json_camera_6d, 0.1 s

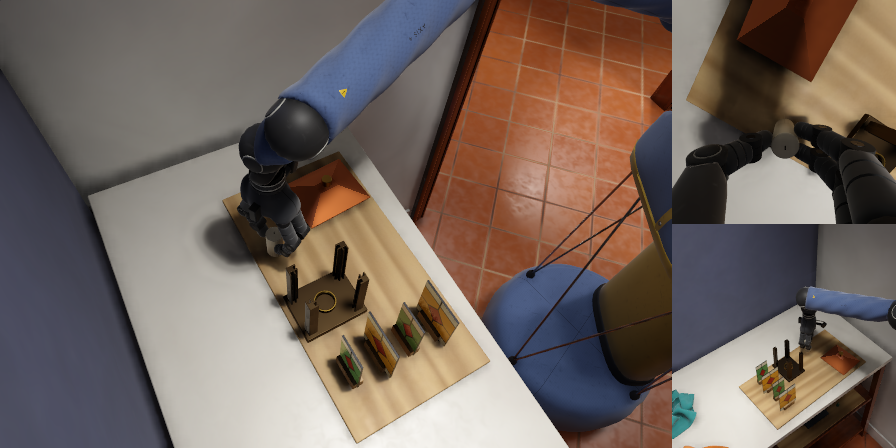R -120 22 1027, -5 52 85, 85 47 -24, 26, tips 0 -26 176, 15 22 178, -15 23 178. Base. Camera 960, 5 -52 -85
{"arm": {"position": [-0.120, 0.022, 1.027], "rotation": [0.527, -0.713, 0.462, 0.848, 0.471, -0.242], "gripper": 0.026, "thumb": [0.000, -0.026, 0.176], "index": [0.015, 0.022, 0.178], "middle": [-0.015, 0.023, 0.178]}, "base": [0.000, 0.000, 0.000]}

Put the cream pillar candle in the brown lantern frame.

{"arm": {"position": [-0.121, 0.019, 1.023], "rotation": [0.527, -0.713, 0.462, 0.848, 0.471, -0.242], "gripper": 0.010, "thumb": [0.000, -0.017, 0.173], "index": [0.015, 0.017, 0.176], "middle": [-0.015, 0.017, 0.176]}, "base": [0.000, 0.000, 0.000]}
